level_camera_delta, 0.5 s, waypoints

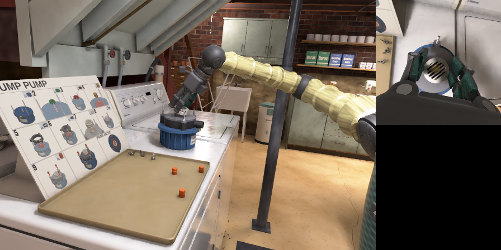R -20 175 1029, -48 83 27, 48 0 88, 55. Camera 342, 2 24 97, 100 -7 0

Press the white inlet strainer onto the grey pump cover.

R498516501500500500492
